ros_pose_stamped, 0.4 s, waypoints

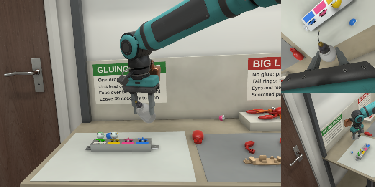R 590 244 896, 11 -9 -99, 63 78 0, 47. Camera -199 451 1122, 95 -24 -20, -25 -97 -5
pose: {position: {x: 0.5895, y: 0.2438, z: 0.8965}, orientation: {x: 0.334, y: 0.940, z: -0.024, w: 0.069}}
gripper: {position: 0.0470}

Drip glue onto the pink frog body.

pose: {position: {x: 0.5707, y: 0.2047, z: 0.9009}, orientation: {x: 0.484, y: 0.848, z: 0.108, w: -0.188}}
gripper: {position: 0.0444}
